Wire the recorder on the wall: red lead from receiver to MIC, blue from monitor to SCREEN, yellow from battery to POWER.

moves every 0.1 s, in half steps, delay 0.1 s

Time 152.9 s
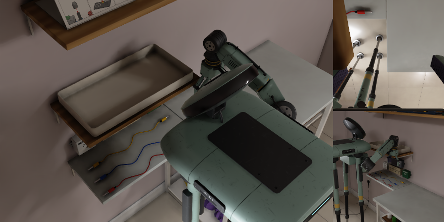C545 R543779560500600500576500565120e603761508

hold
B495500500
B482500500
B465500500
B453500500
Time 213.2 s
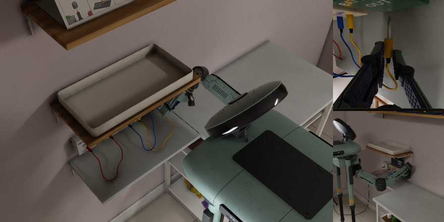C545 R496832580437573473556567549013e595810534

R489500515
R487500513502498500500
R487500515504498502500
R485500517504498504500
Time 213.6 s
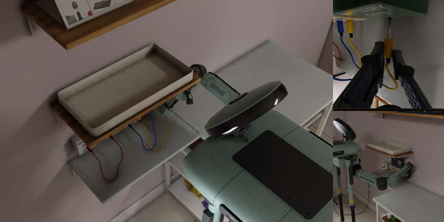C545 R494832583438573472556567550013e591809536

R485502517
R485502515502502502500
R481502519e488490509
R481502521e483492511
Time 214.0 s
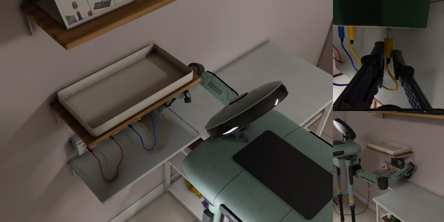C545 R491832586437572472554567551013e588809538

R479500525e481496511
R475502529504504502500e479496513
R479502523
R483502519
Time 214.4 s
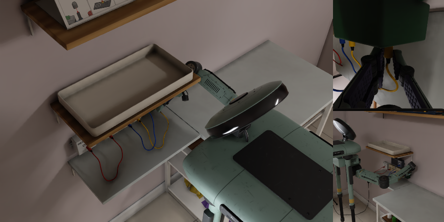C545 R489832589437573472554567551013e586808540

R483504517504506504500
hold
hold
R492502508502504502500
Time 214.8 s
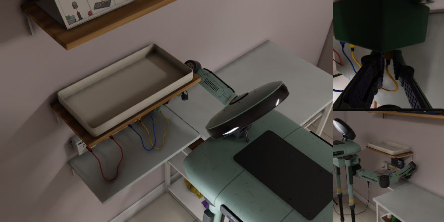C545 R489832589438573471554567551013e585808541

R500500500500502500512
R500500498500500500500
hold
hold
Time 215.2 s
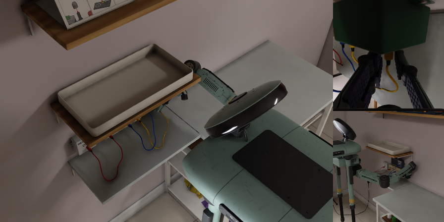C545 R488832589438573470554567551025e585808541

R506498498
R527488487
R553476475
R578474454500502500500e571500451
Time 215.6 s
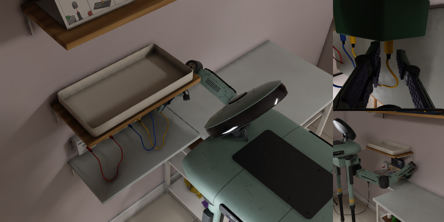C545 R492830587438573471554567551025e587808540

R593480435e585504434
R604482429500502500500e588504424
R601480437498502500505e578506422
R591482448498504500500e559504435
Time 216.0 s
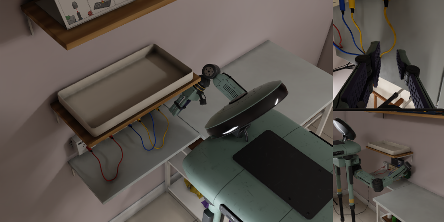C545 R511826575437573473555566550025e603808527

R568486461e543504448
R535494480
R512498493
hold
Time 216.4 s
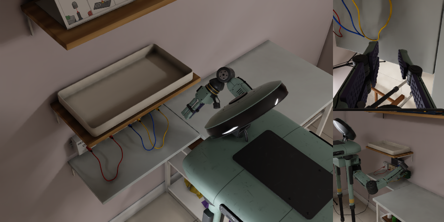C545 R523824568437573473556567549030e612809516

hold
hold
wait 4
R502500502
hold
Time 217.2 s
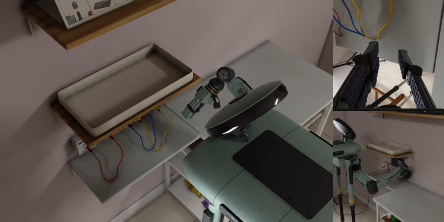C545 R523824568437573473556567549030e612809516

hold
hold
hold
hold
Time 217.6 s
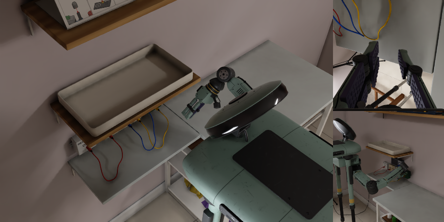C545 R523824568437573473556567549030e612809516

hold
hold
hold
hold
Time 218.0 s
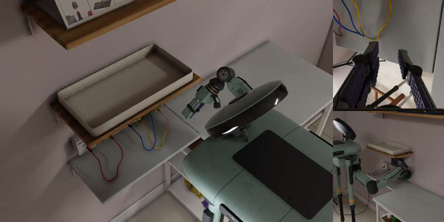C545 R523824568437573473556567549030e612809516

hold
hold
hold
hold
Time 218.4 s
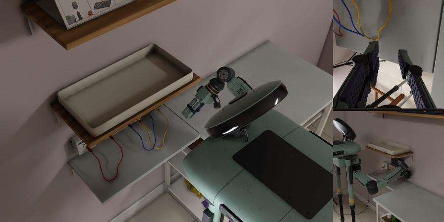C545 R523824568437573473556567549030e612809516

done
